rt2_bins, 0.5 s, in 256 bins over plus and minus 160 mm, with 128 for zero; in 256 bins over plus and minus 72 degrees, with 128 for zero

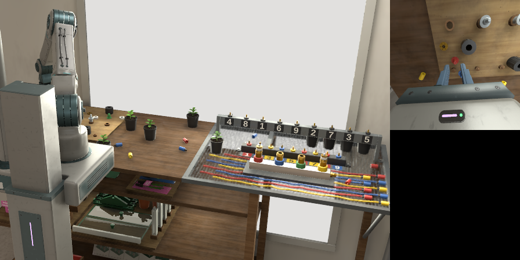R 503 332 72, 0 0 -100, 3 -100 0, 27. Base. Camera -1418 -854 962, 89 23 -40, 27 -96 3

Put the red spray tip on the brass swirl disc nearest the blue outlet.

0 128 127 107 128 128 128 193 128 128 128
